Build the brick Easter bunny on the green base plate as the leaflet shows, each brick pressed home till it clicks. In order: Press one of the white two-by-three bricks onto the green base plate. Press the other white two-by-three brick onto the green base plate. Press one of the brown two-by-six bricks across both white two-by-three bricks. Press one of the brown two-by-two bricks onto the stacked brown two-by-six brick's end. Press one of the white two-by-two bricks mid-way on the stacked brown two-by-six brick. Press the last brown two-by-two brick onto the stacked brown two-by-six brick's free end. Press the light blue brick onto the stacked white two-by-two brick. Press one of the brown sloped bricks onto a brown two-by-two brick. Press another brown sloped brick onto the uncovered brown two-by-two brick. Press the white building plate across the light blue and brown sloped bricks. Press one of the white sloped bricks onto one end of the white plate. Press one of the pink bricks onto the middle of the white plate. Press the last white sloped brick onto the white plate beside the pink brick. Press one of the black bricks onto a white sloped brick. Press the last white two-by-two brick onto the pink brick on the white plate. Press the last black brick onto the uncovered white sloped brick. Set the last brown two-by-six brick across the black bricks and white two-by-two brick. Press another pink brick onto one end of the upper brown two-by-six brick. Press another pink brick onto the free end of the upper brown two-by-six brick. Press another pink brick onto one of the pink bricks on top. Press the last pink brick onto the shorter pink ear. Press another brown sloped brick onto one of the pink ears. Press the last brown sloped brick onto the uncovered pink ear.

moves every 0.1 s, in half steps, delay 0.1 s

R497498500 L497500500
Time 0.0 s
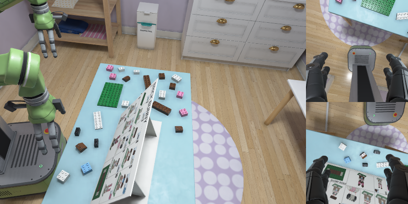C549 R431648338500600500481500598126t518426647i518574647m482574647r482426647e357603353 L398639441500600500519500402126t518574647i518426647m482426647r482574647e327603453

R497506516500496500500t500506500i500494500m500494500r500506500
R494518537500492500500t500512500i500489500m500489500r500511500
R492532563500484500500t500511500i500489500m500489500r500511500 L499498501
R492540581500478500500t500509499i500489499m500489499r500511499
R491548594500472500500t500506500i500489500m500489500r500511500
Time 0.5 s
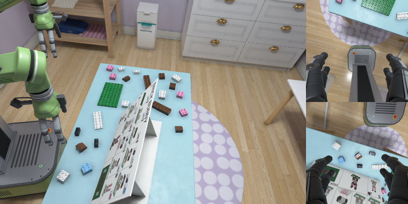C549 R430653348500600500473500596109t518438647i518562647m482562647r482438647e355606355 L398639440500600500519500402126t518574647i518426647m482426647r482574647e327603453

R490550598501466499500t500505500i500489500m500489500r500511500
R489550600501464499500t500506500i500488500m500488500r500512500
R490550598501464499500t500507500i500489500m500489500r500511500
R492550597501466499500t500508500i500489500m500489500r500511500
R492548597503468500500t500508500i500488500m500488500r500512500
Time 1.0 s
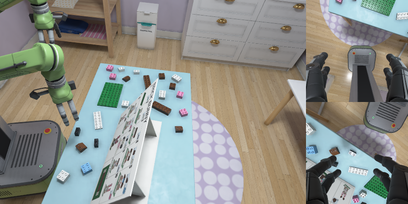C549 R428666373500600499446501584082t518448647i518546647m482546647r482454647e352613360 L398639441500600500519500402126t518574647i518426647m482426647r482574647e327603453

R492542587503476500500t500508500i500488500m500488500r500512500
R493534571501482499500t500509500i500488500m500488500r500512500
R496522544501490499500t500509500i500495500m500495500r500505500
R497508519t500511500i500495500m500495500r500505500
Rt500512500
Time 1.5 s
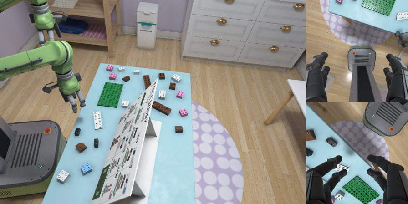C549 R426675391500600499432500573055t518461647i518532647m482532647r482468647e354617364 L398639441500600500519500402126t518574647i518426647m482426647r482574647e327603453

Rt500509498i500484496m500484496r500516496
Rt500501500i500499500m500499500r500501500
Rt500504499i500496499m500496499r500504499
Rt500500501i500507502m500507502r500493502
R497498500i500504501m500504501r500496501
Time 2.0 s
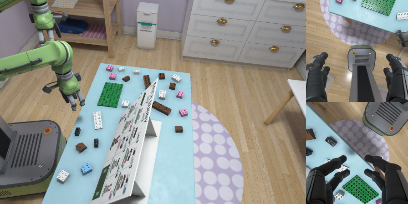C549 R426675391500600500432500573038t518471646i518525646m482525646r482475646e354617364 L398639441500600500519500402126t518574647i518426647m482426647r482574647e327603453

hold
hold
R499498499
B503498504
B510494513
B519489527
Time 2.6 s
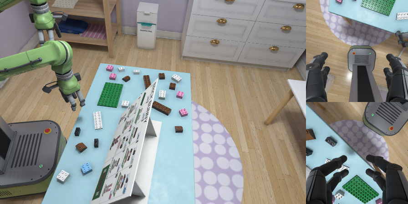C549 R426675391500600500432500573042t518471647i518528647m482528647r482472647e355617364 L398638441500600500519500402126t518574647i518426647m482426647r482574647e327603453

B529484540
B538480552
B548477564
B554474571
B557471572
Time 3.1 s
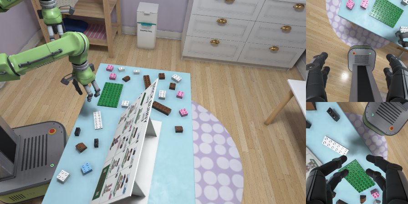C549 R441673406502600500421501561042t518471647i518529647m482529647r482472647e379617367 L405637450501600500534499406126t518574647i518426647m482426647r482574647e338603450

B558470576
B557471578
B555472576
B550475570
B544478562
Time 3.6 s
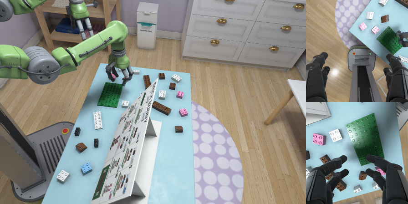C549 R474675438500600500406500535042t518471647i518529647m482529647r482471647e427617386 L426638470500600500561500420126t518574647i518426647m482426647r482574647e362604451

B537481553
B529484542
B523488532
B513493517
hold
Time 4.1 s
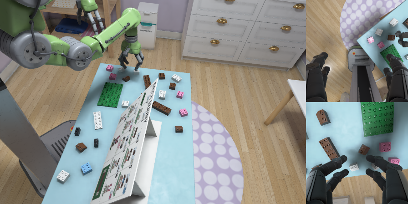C549 R482675460500600499402500520042t518471647i518529647m482529647r482471647e441617396 L430639484500600499572499431126t518574647i518426647m482426647r482574647e368604452

hold
hold
hold
hold
hold
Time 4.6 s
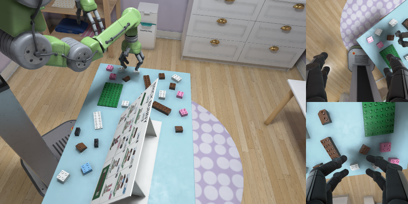C549 R482674458501600501402501520042t518471647i518529647m482529647r482471647e442617395 L430638482500600500573500431126t518574647i518426647m482426647r482574647e369603452

hold
hold
hold
hold
R530502502500490500500
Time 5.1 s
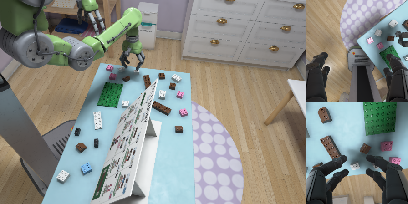C549 R483674459500600500402500520042t518471647i518529647m482529647r482471647e442617395 L431638482500600500573500431126t518574647i518426647m482426647r482574647e369603452

R560500505500478500500 L506504502
R588496506500464500500
R604494504500452500500
R612494503500442500500
R614494505500436500500
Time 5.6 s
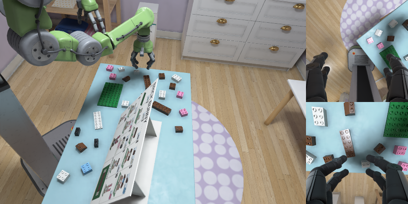C549 R499673459500600500400500496042t518471647i518529647m482529647r482471647e450614402 L431638483500600500573500431126t518574647i518426647m482426647r482574647e369603452

R615492506499434499500
R617492507500434497500
R614494507501438499500
R611496508501446499500
R597498506500458497500
